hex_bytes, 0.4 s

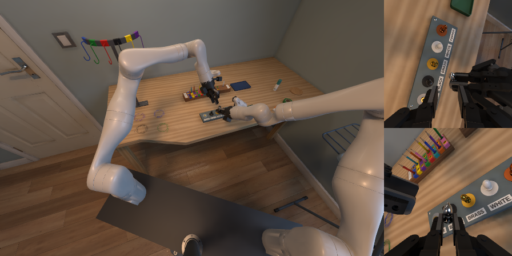R 177 627 590, -41 63 66, 82 57 -4, 13. L 140 572 635, 41 89 -20, 50 -40 -76, 31. Camera 717, 0 81 59, 100 0 0

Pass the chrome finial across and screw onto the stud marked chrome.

7ED79D80A8D89114B4FFF8148128118007E47C6A42
